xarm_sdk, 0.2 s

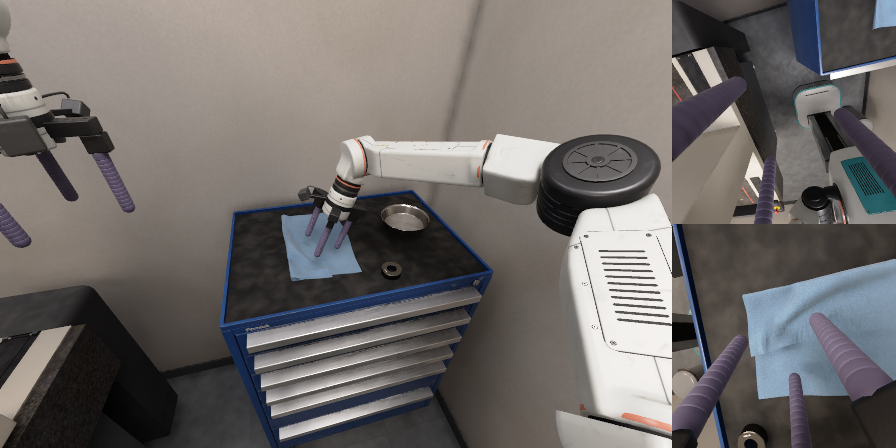R 680 -114 62, -5 40 -92, 81 55 20, 84. L 543 266 308, 0 0 -100, 0 -100 0, 116. Camera 141 -20 517, 79 -19 -58, -24 -97 0
right.set_servo_cartesian([679.9, -113.6, 61.7, 167.8, -20.3, 128.5])
right.set_gripper_position(617)
left.set_servo_cartesian([543.2, 265.8, 307.5, 180.0, 0.0, 0.0])
left.set_gripper_position(850)

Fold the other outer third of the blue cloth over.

right.set_servo_cartesian([669.6, -150.7, 54.9, 169.2, -18.6, 124.6])
right.set_gripper_position(513)
left.set_servo_cartesian([543.4, 264.7, 307.6, 180.0, 0.1, 0.0])
